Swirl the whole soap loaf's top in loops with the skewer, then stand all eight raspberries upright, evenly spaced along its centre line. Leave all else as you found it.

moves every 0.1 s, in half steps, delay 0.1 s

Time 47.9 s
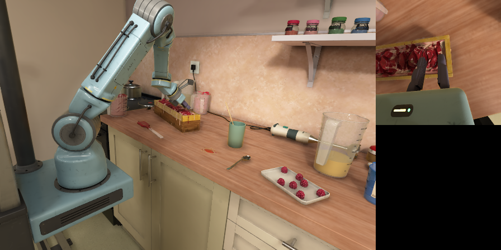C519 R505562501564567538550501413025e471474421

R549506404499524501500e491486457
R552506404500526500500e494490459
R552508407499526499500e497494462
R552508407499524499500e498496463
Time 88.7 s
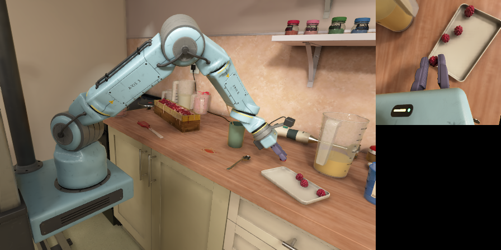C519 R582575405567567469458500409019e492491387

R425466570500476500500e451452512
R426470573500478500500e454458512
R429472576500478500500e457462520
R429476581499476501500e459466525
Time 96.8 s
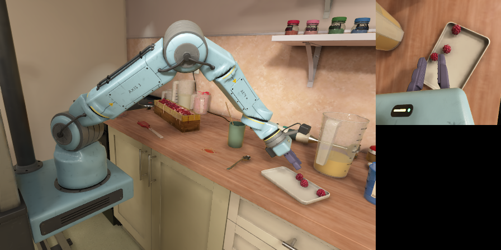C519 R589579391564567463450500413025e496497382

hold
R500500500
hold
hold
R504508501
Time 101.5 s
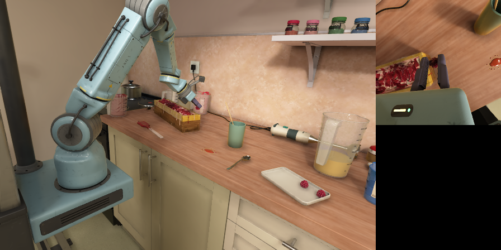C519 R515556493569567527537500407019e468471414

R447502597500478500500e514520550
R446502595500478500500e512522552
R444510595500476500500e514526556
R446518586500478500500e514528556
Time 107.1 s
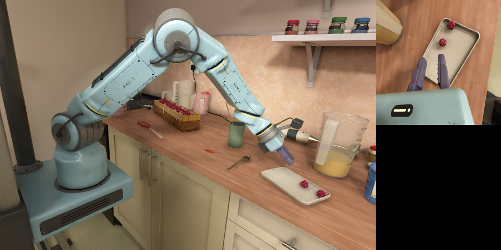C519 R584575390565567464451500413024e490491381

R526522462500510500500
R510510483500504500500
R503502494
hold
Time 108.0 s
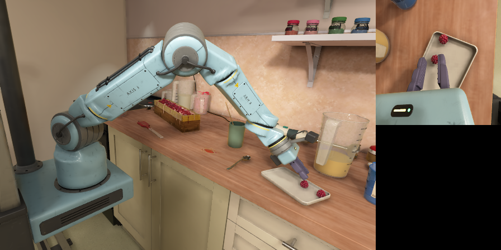C519 R589581382562567459445500417024e496499379

R506520497
R501516499
R500510500
hold
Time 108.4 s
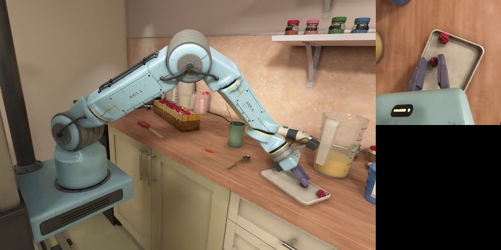C519 R591586381562567459445500417024e499502379

hold
R500498500500500500492
hold
R500500500
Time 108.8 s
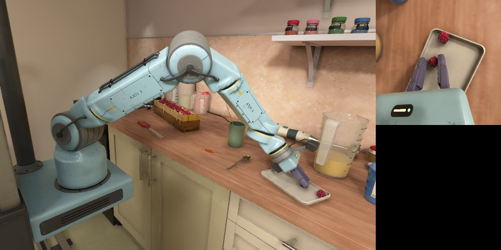C519 R591586381562567459445500417023e499503379

hold
hold
R500500500500500500495
hold
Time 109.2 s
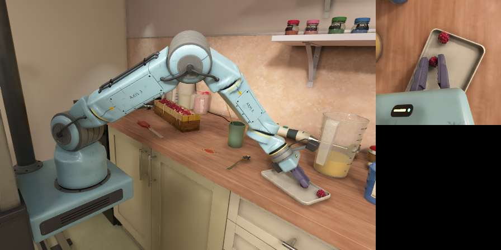C519 R591586381562567459445500417020e499502379

hold
R500482500
R497462503
R488444516500496500500e475466501
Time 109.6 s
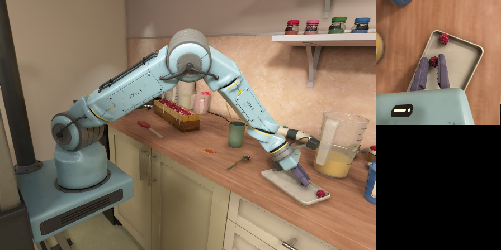C519 R591584381562567459445500417020e498502379

R478438534500492500500e468456503
R462448557500486500500e464450513
R450466579500480500500e464452522
R446476586499478501500e466458526
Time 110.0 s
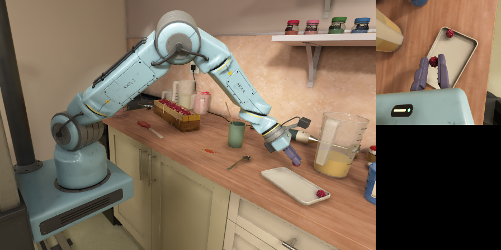C519 R584572391565567464452500412020e492492380

R443474586499478501500e466460526
R443476586501478501500e466462523
R442478588501478501500e467466524
R443478586500478500500e469470526
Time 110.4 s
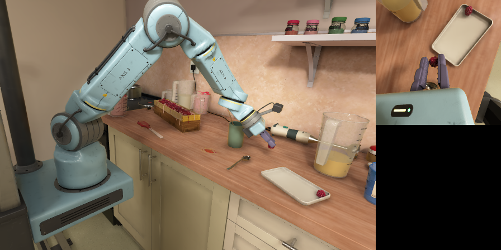C519 R572567410570567476468500405020e484483386

R442478588500478500500e470472527
R443480586500478500500e472474528
R443482589501478501500e473476530
R442484588500478503500e477480528
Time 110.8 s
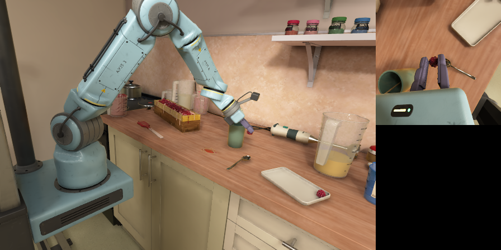C519 R559562430573567488484500401020e477477392

R442486588499478501500e479484527
R441488589500478500500e480486528
R441490589501478501500e483488531
R442490588500478500500e486490530
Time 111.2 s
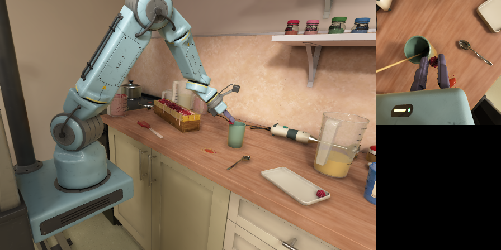C519 R546559450574567500501500400020e472473398

R441492589500478500500e489494530
R441494589501478501500e493496531
R442496588500478500500e496498531
R441496589500478500500e499502534
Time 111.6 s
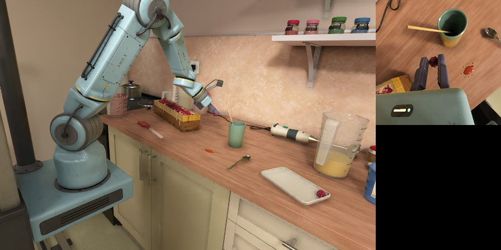C519 R533557470573567513518500402020e469471405

R441498589499478501500e503504535
R441500589499478501500e506506538
R441502589501478501500e506510541
R439502591501476501500e506512541
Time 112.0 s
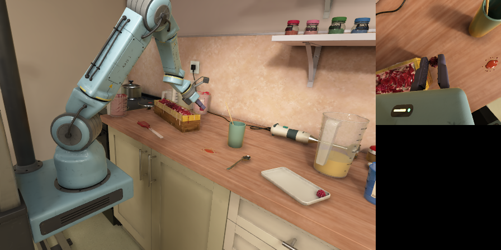C519 R519557490569568525534499406020e470472413

R439502588500478500500e508514545
R440510586500478500500e512518549
R444518582500478500500e515522549
R459520560501484501500e515522540
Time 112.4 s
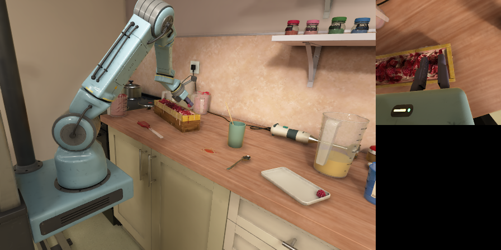C519 R506559509564568536550499413020e472475424

R474518538501490501500e513518528
R487510520500494500500
hold
hold
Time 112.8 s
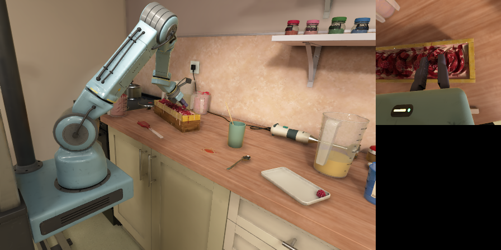C519 R501562517561568540556500417020e474479431

hold
hold
R500508500
R500518500
R500524500
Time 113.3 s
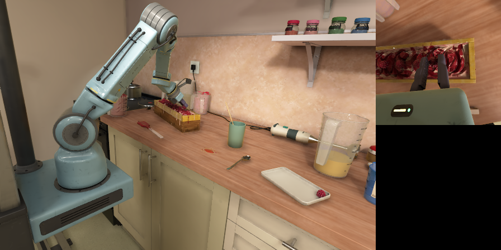C519 R501563517561568541556500417020e474479431

R500524500
R500520500
R500514500
hold
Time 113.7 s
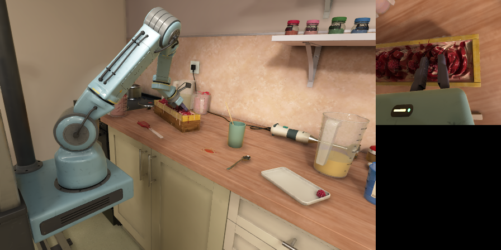C519 R501568517561568540556500417020e476482433

R500502500500500500510
R500500500500500500505
hold
hold
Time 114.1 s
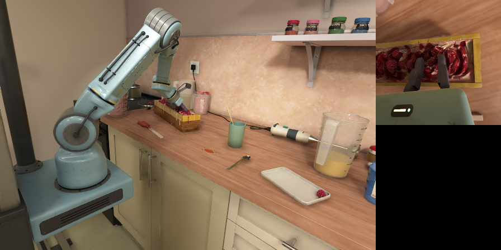C519 R501568517561568540556500417026e477482433

hold
hold
R503482497
R507464490
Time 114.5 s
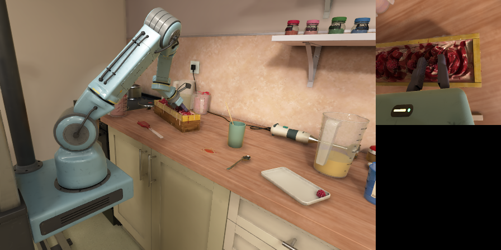C519 R501568517561568540556500417025e477482433

R521464459500508500500
R535478429500518500500e485474451
R545494409500524500500e492480449
R551504403500526500500e492484452
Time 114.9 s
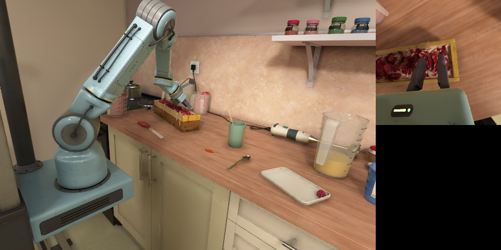C519 R506561506564568535548500412025e473477426

R550508400501526499500e492486455
R549510401500526497500e494488459
R549510401499528499500e495490461
R551510403500528500500e497494462
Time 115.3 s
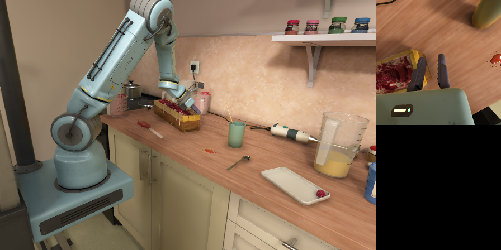C519 R518563484570567522530500405025e471473415

R552510401500526500500e500496462
R553510403500526500500e501498463
R554508405500528500500e504500466
R554508405499528499500e507504469
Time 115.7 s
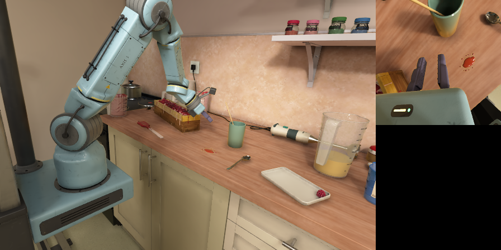C519 R529565462573568507510500400025e471472407

R558510404499526499500e510506468
R558510407500526500500e513508468
R559508408500528500500e515512468
R561510409499526499500e518514471
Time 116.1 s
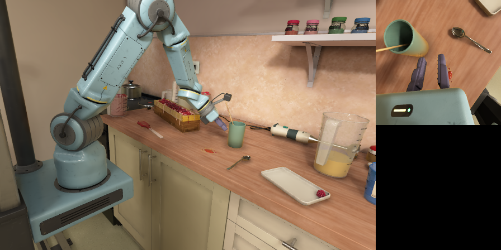C519 R542567441573567492489500401025e473473399

R562510411499526499500e521516471
R561508412500526500500e523518472
R561510412500526500500e524522473
R564510412499526499500e527526473
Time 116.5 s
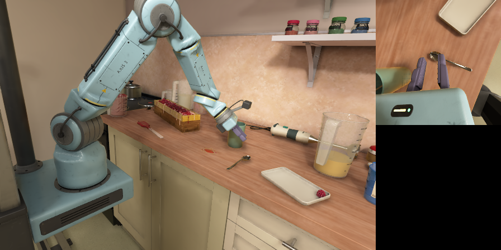C519 R555569421570567477469500405025e478477393

R567508415499526499500e530528476
R567508415501528499500e531530477
R568510416501526499500e533534479
R567510418499526499500e534538480
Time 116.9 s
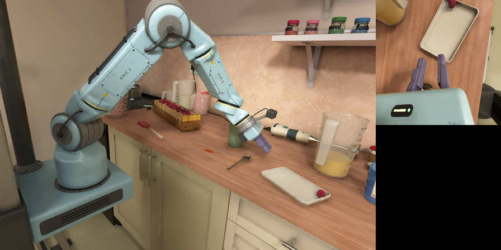C519 R570572401564567463450500413025e484483387

R567508418499526499500e536542481
R567510418500526500500e537546483
R564518418500526500500e542552484
R560526422499524499500e543558485
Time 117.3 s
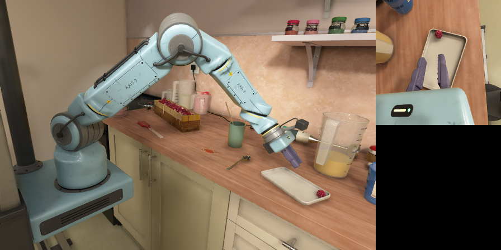C519 R585574383555567450434500425025e493493383

R544526440500518497500
R526520462500512497500
R510510483500506500500
R503504497500502500500
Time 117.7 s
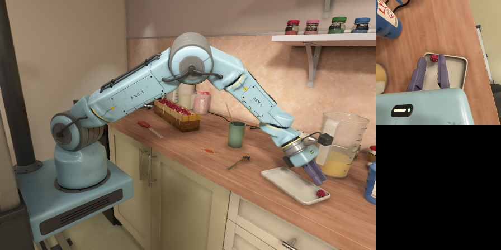C519 R593579371549566444425500434025e500503380

hold
R500500500
hold
hold
R503510500
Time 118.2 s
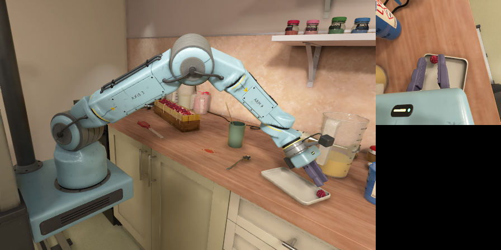C519 R593579371549566443424500435025e500504380

R508520500
R513526498
R511526497
R507522498
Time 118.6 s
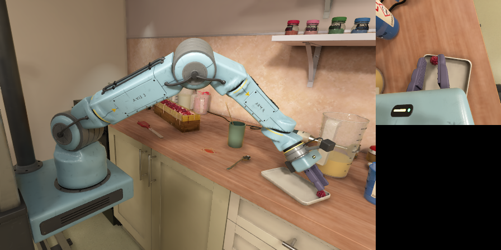C519 R595583370549566443424500435025e502507381

R503516500
R500508500
hold
R499502501
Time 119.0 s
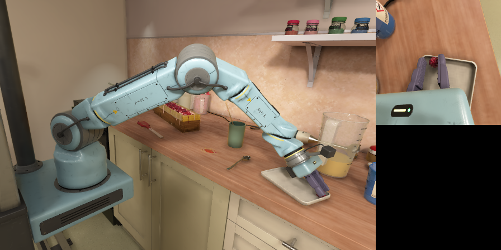C519 R596586370549566443424500435025e504509381

R499502501500500500492
R500500500
hold
R500500500500500500495
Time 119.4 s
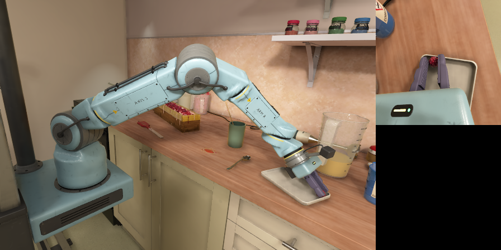C519 R595587370549566443424500435020e504509381

hold
hold
R500482500
R499460501
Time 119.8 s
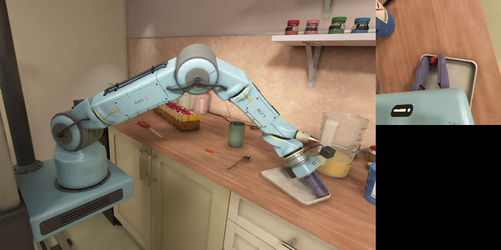C519 R595587370549566443424500435020e504509381

R491442516500496500500e477464498
R479438535500490500500
R463448558499482501500
R448466578499478501500
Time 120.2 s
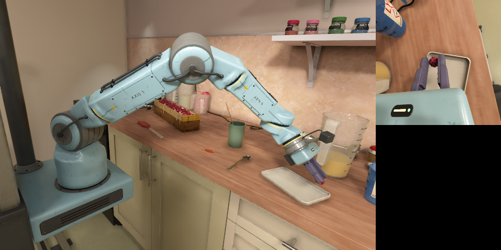C519 R593576374552566445427500432020e499502381

R443474586501476501500e460446515
R443474586501474501500e460452512
R445476585501474501500e460456517
R445478588500474500500e461458522
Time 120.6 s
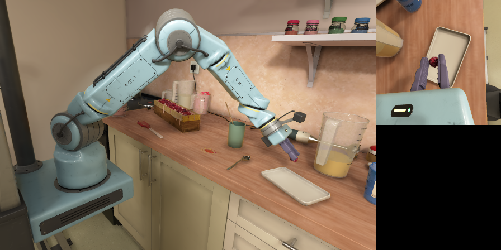C519 R581569392560566456441500419020e490489385

R443478589500474500500e464460522
R442478588501474501500e464464522
R442480588500476503500e466468523
R443482586499476501500e467474524
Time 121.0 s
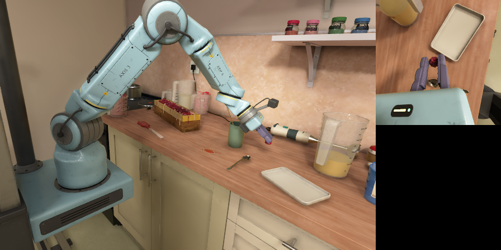C519 R569564412568566469459500409020e481480390

R443484589500474500500e470476524
R442486591501474501500e473476524
R442488591501474501500e474480525
R442490588500474500500e477484525
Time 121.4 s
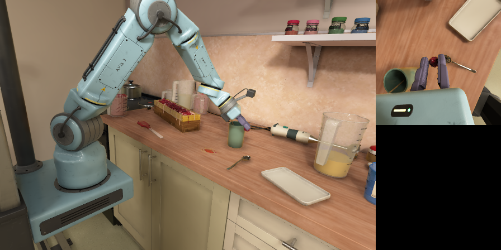C519 R556560432572567483477499403020e475474395

R441490589500474500500e480486525
R442492588501474501500e483488525
R441494589500474503500e486492528
R441494589500474500500e490494529
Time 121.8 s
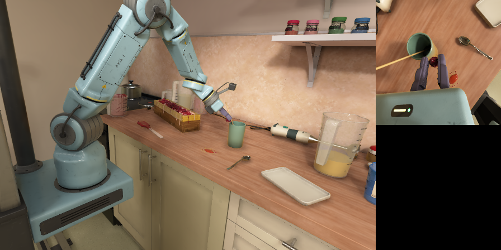C519 R543558451574567497497500400020e470471401

R441496589500474500500e493498529
R441498589501474501500e497500530
R441500592501474501500e500504533
R441502589500474500500e504506534
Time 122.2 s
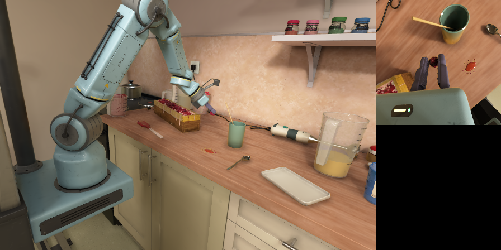C519 R530557472573567512517500401020e468470408

R439502591500474500500e506508535
R441502589500476500500e509510538
R442510588499476501500e515516540
R444518582500476503500
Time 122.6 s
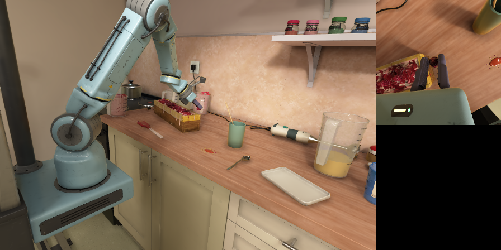C519 R516557492569568526535500406020e469472416

R458522561501480501500
R474518538501486499500
R487510518
hold
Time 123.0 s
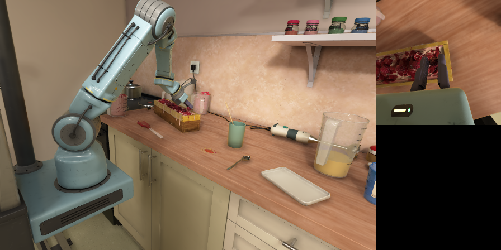C519 R507561506564568536549500413020e473476424

R500500500
hold
R500502500
R500508500
R500516500
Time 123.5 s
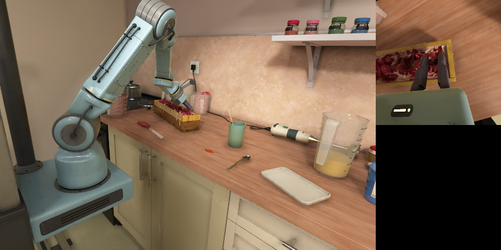C519 R506562507564568536549500413020e473476424

R500522500
R500524500
R500520500
R500512500
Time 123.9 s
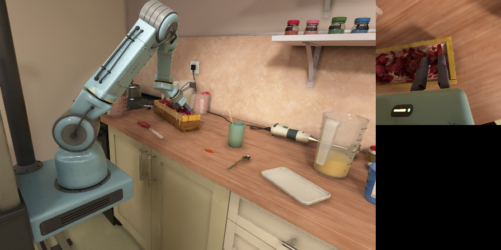C519 R506566507564568536549500413020e475479426

R500506500
R500502500499500501510
R500500500499500501505
hold
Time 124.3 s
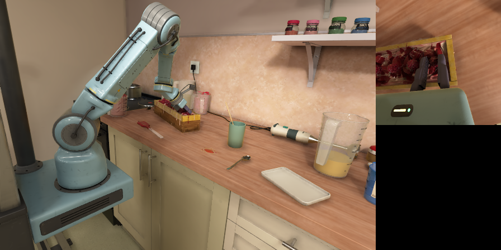C519 R506568507564568536549500413023e476480427

R500500500
hold
hold
R501484499
